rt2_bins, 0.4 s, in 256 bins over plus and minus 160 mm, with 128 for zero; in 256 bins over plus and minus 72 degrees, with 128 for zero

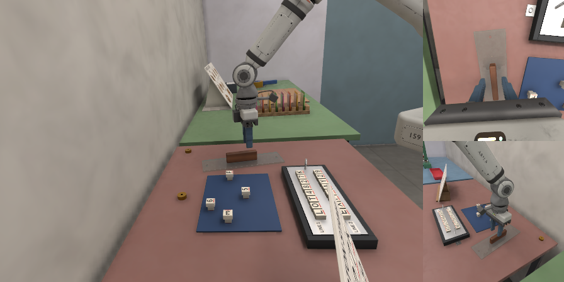R 553 -314 75, 0 0 -100, 25 97 0, 36. Base. Camera 894 394 397, -27 -89 -37, -94 32 -9

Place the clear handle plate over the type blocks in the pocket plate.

0 128 128 124 128 128 128 171 128 128 128
